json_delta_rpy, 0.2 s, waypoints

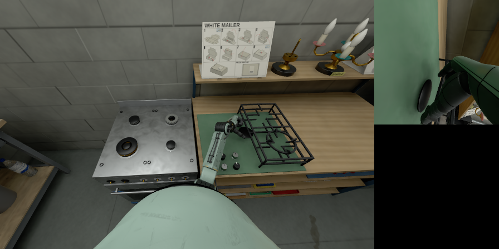R 668 -385 915, -5 -81 -59, 100 -6 0, 76, tips 20 -9 149, 20 120 150, 8 53 90, -13 48 80. Base. Head -1 50. Camera 107 -2 1641, 64 -1 -77, -2 -100 0

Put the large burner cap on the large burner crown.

{"arm": {"position": {"x": 0.8, "y": -11.1, "z": -5.1}, "thumb": {"thumb_x": 0.0, "thumb_y": -0.1, "thumb_z": 0.0}, "index": {"index_x": -0.1, "index_y": 1.8, "index_z": 0.1}, "middle": {"middle_x": 0.0, "middle_y": -0.2, "middle_z": 0.5}, "ring": {"ring_x": 0.0, "ring_y": 0.3, "ring_z": 0.4}}}
